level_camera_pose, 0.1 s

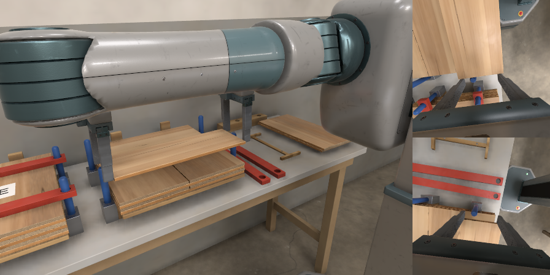R 89 351 861, 4 100 2, 52 0 -86, 96. L -273 350 642, -3 100 -2, 52 0 -86, 97. Base. Camera 524, -1 39 92, 100 2 0
R522588465504600502552500414096 L432587410497600498552500414097 B500500500

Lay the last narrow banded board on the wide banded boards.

R521596464500600500551500414095 L434597412500600500551500414096
